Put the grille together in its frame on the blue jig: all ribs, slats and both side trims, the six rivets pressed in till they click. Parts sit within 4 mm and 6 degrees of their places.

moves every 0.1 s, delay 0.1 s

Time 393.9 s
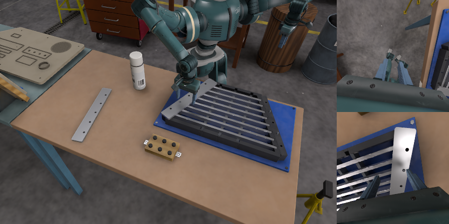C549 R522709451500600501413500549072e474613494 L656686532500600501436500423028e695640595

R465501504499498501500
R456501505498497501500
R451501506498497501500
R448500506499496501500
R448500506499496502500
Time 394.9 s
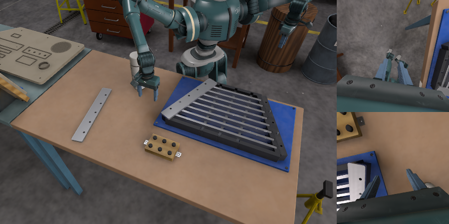C549 R471710456499600494407502538072e456616523 L656686532500600501436500423028e695641595

R447500506499497502500
R448500506498496501500
R448501506498496501500
R448501506498497501500
R449501506499497501500
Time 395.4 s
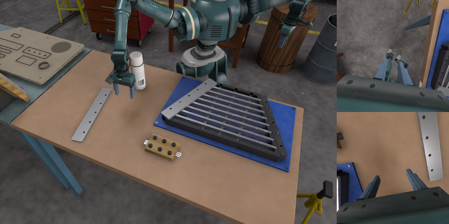C549 R442710459498600490405501531072e452620531 L656686532500600501436500423028e695640595

R449501506499496501500
R449504506498496501500
R450508505498497501500
R457517503498497501500
R466525501
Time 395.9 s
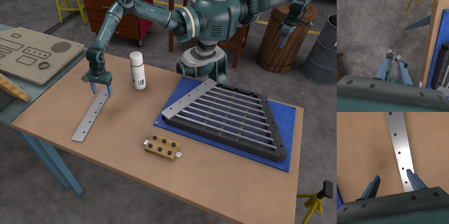C549 R414713462498599487403502525072e447631530 L656686532500600500436500423028e695641595

R479526498500499501500
R492522497500499501500
R498512498
hold
R501500500
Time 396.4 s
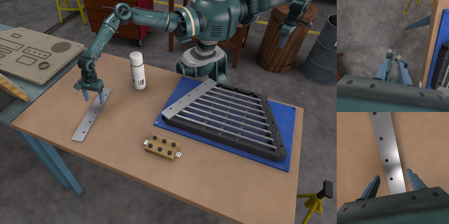C549 R406724461498599486403501523072e445638526 L656686532500600501436500423028e695640595

hold
R500500500
hold
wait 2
R500511498
R499523497
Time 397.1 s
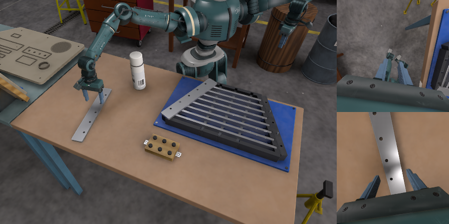C549 R406724461497599486403501523072e445638525 L656686532500600501436500423028e695640595

R499526496
R499523497
R499513498
R499503499
hold
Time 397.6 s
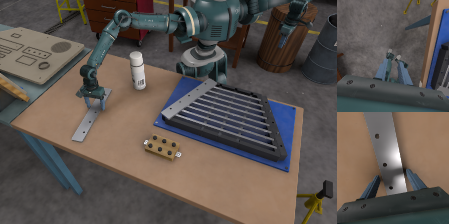C549 R405735460498599486403501523072e445643521 L656686532500600501436500423028e695640595

R501500500500500500460
R500500500500500500460
R500500500500500500460
R500500500500500500460
R500500500500500500490
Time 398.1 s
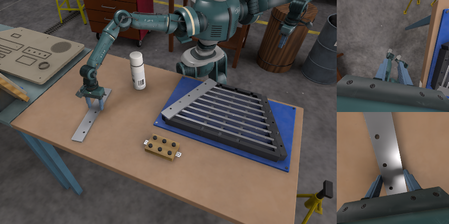C549 R406735460498599486403501523057e445643521 L656686532500600501436500423028e695640595

R500500500500500500490
R500500500500500500490
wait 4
Re498505505
R500501501e497508509
Re496511509
Re496512509
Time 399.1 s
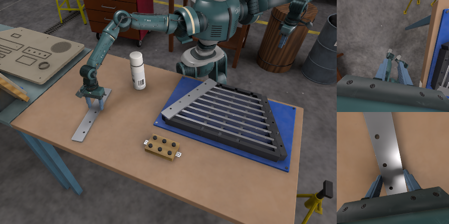C549 R406735460498599486403501523056e443646524 L656686532500600501436500423028e695640595

Re497512510
Re497513509
Re498513510
R500501501e497515508
Re498517510
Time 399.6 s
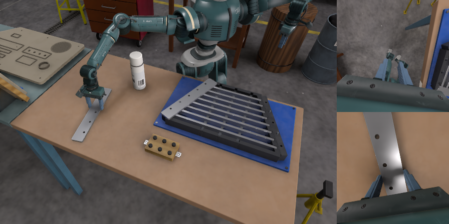C549 R406735460497599486403501523056e442654529 L656686532500600501436500423028e695640595

R500502501e498515506
Re499510504
hold
hold
R500490500
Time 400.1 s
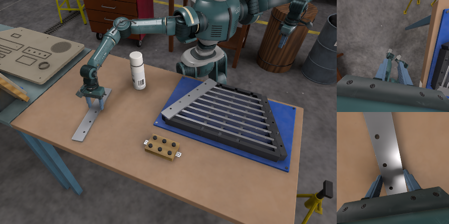C549 R406735460497599486403501523056e441658531 L656686532500600501436500423028e695641595

R500477500
R503463499
R509454498
R522456495e500489510
R536465492
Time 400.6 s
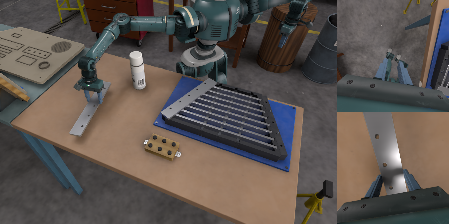C549 R409718459497599486403500523056e442652535 L656686532500600501436500423028e695641595

R545478489500499500500
R551490488500498500500
R554497488499498499500
R553499488499498499500e500500495
R553499488e500502489
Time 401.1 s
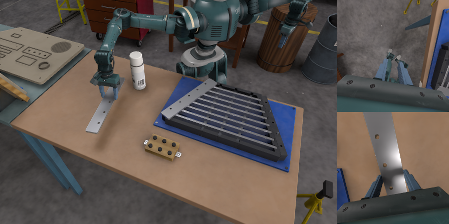C549 R435710454497599486402500521056e442649536 L656686532500600501436500423028e695640595

R554499487500498500500e500503486
R553499488
R554499488499498499500
R554500488499498499500
R554500489500498500500
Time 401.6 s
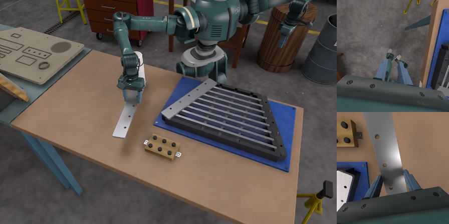C549 R465710448498599486402500518056e443650525 L656686532500600501436500423028e695640595

R554499490500498500500
R554499490
R553499490499498499500
R554499491
R554499492500498500500
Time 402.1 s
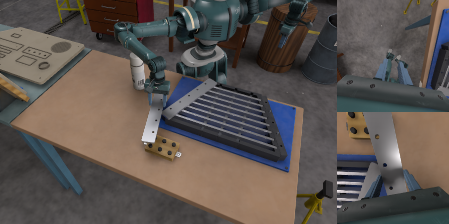C549 R495710442499599486401501515056e448656506 L656686532500600501436500423028e695640595

R554499493500498500500
R555499493499498500500
R554499493499498499500
R554499494499498499500e533510462
R555499495
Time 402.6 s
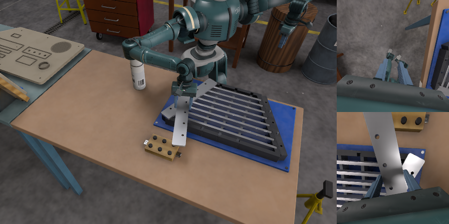C549 R525710439499599486401501512056e463664483 L656686532500600501436500423028e695641595

R555498495500498500500
R555499496500498500500
R554499496499498500500
R554499497
R554499498500498499500
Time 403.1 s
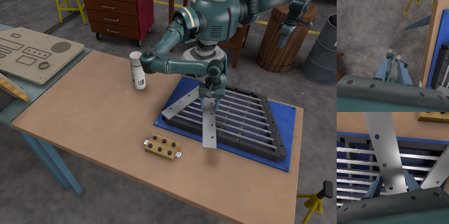C549 R555709436499599485400500509056e488668467 L656686532500600501436500423028e695641595

R554499499500498499500
R554499498499498500500
R554499498499498500500
R555499499
R555499499499498499500
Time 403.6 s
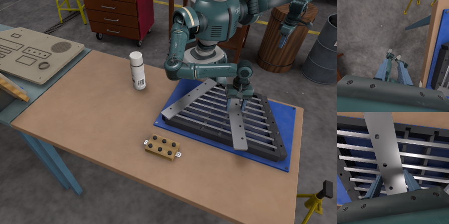C549 R585709435499599486400500505056e517669460 L656686532500600501436500423028e695641595

R554499498
R553499498499498500500
R551501498
R547504498
R534508498499499499500
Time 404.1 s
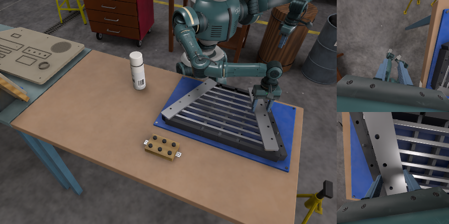C549 R615710435499599486400500503056e546666465 L656686532500600501436500423028e695641595

R520511499
R509508499
hold
hold
hold
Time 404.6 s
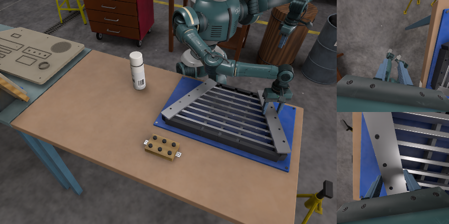C549 R623714435500599485400501502056e552667468 L656686532500600501436500423028e695641595

hold
R500504499
R500508499
R500508500
R500506500
R500505501
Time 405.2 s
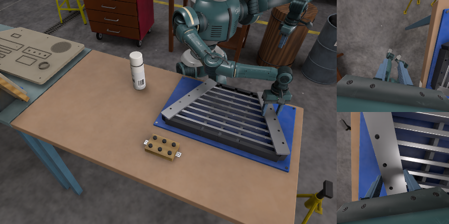C549 R623717434500599485400501502056e552668468 L656686532500600501436500423028e695641595

R500505501
R500505500
R500504499
R500502500
hold
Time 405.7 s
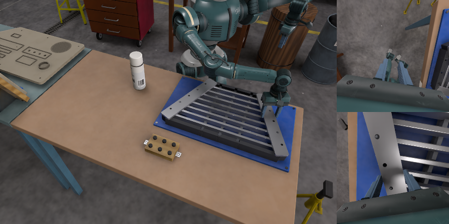C549 R623720434500599485400501502056e552669468 L656686532500600501436500423028e695641595

hold
hold
R500501500500499500515
hold
hold
hold
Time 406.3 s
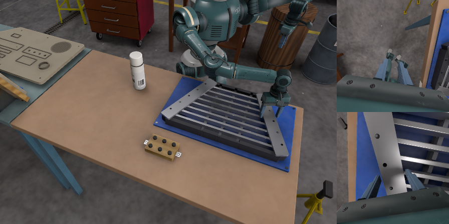C549 R623720434500599485400500501071e552670468 L656686532500600501436500423028e695641595

hold
hold
R500490500
R497479499500500500462
R485477496
R470482492501500500500
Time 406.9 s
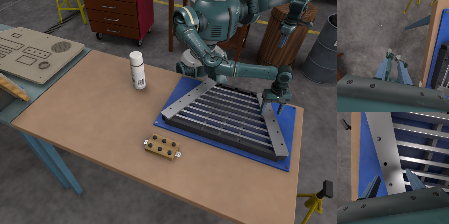C549 R620713434500599485400500501061e549667466 L656686532500600500436500423028e695641595

R458489489502500500500
R452496487
R450500487502500500500
R450500487
R450500487502500500500
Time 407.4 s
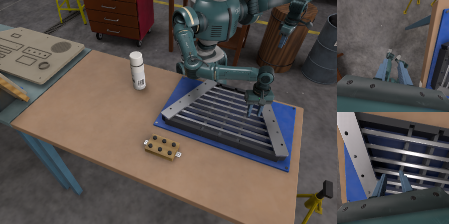C549 R594710427501599488400501501033e525667460 L656686532500600501436500423028e695641595

R449500487
R450500487502500501500
R450500487
R450500488502500500500
R449500487
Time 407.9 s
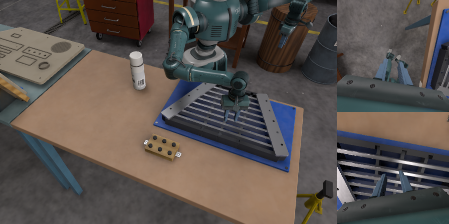C549 R566710419500600491400500501033e502668462 L656686532500600501436500423028e695641595

R450500487501500500500
R450500487502500500500
R450500487
R449500487501501501500
R449500488502501501500
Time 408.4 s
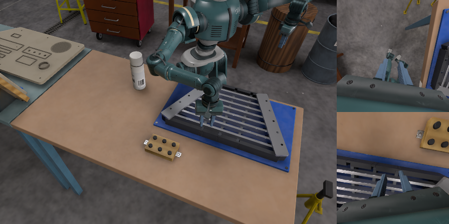C549 R538710412500600493400500501033e485667468 L656686532500600501436500423028e695641595

R450500488502500500500
R450500487
R450500487501500500500
R450500487502500501500
R450500487502500501500
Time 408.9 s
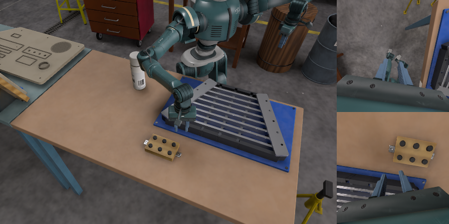C549 R511710405500600497400500501033e476665473 L656686532500600501436500423028e695641595

R450501488
R450503488501500500500
R454509489
R461516490501500500500
R475520493
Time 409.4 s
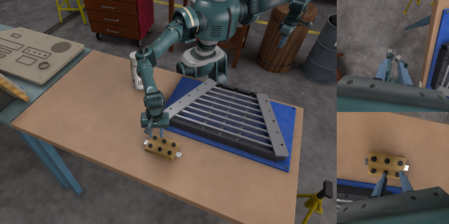C549 R485714398501600499400501501033e476665473 L656686532500600500436500423028e695641595

R489519497
R497512499500500501500
hold
hold
hold
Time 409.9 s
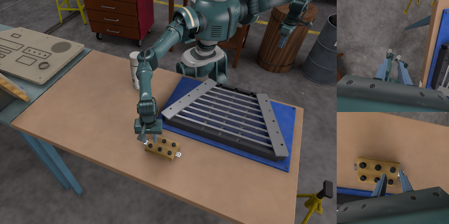C549 R482719397500600500400500501033e477667472 L656686532500600501436500423028e695641595

hold
R500508500
R500517500
R500520500
R500518500
R501511500
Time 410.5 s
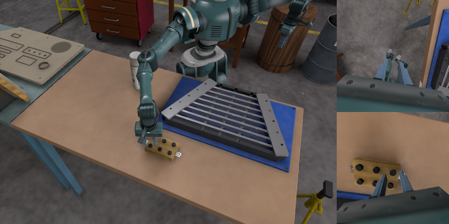C549 R482726397500600500400500501033e478669472 L656686532500600501436500423028e695641595

hold
hold
R500499500500501500466
hold
hold
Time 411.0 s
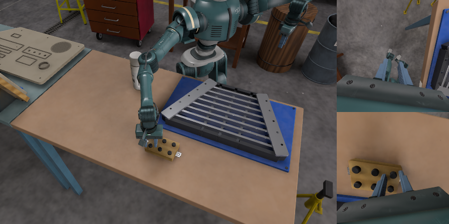C549 R482728397500600500400500502025e478670472 L656686532500600501436500423028e695641595

hold
R500500500
hold
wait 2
R500489500
R501476500
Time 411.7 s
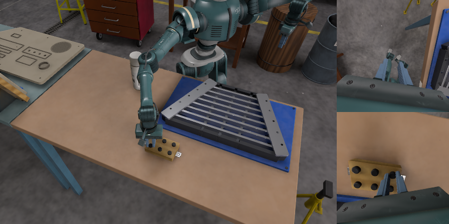C549 R482726397500600500400500502017e478669472 L656686532500600501436500423028e695641595

R503463501
R507455503
R518456507
R530463512
R541476517e494492503
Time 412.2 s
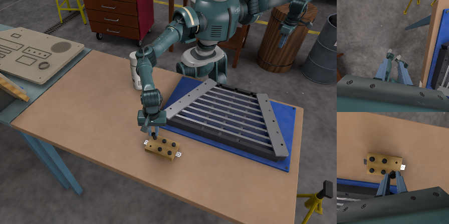C549 R490704400500600499400500502017e475662473 L656686532500600501436500423028e695641595

R547488520
R550496521
R551500521
R551501521
R551500521
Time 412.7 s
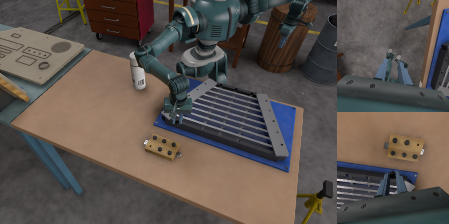C549 R517701412500600500400500502017e475662473 L656686532500600501436500423028e695640595

R551500521
R551500521
R551500521
R550500521
R550500521
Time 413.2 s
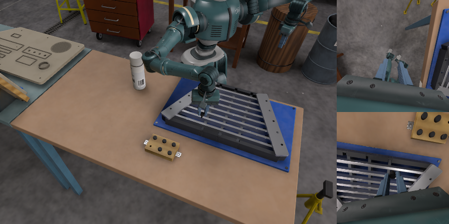C549 R545701424500600500400500502017e486664467 L656686532500600501436500423028e695640595

R550500521
R551500521
R551500521e532495490
R551500521e534489491
R550499521e536492493
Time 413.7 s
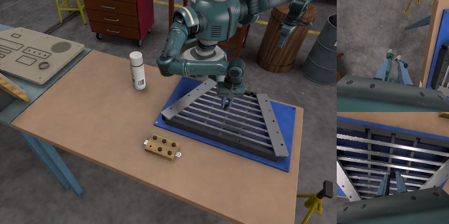C549 R573701436499600500400499502017e504663461 L656686532500600501436500423028e695641595

R550500521e539497495
R551501521e542498497
R551500521
R550499522
R550499521
